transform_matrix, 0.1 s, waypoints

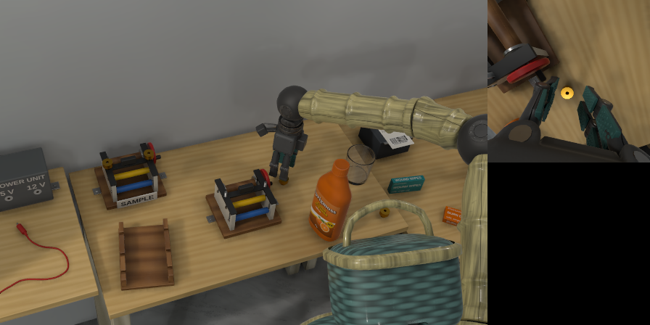R 817 75 66, -1 0 -100, 93 -37 -1, 46. Camera -385 256 1356, 68 -4 -73, 3 -100 8
matrix: 0.368 0.930 -0.006 0.817 0.930 -0.368 0.000 0.075 -0.002 -0.006 -1.000 0.066; gripper: 0.046

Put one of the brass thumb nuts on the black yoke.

matrix: 0.373 0.928 -0.003 0.817 0.928 -0.373 0.003 0.075 0.001 -0.004 -1.000 0.062
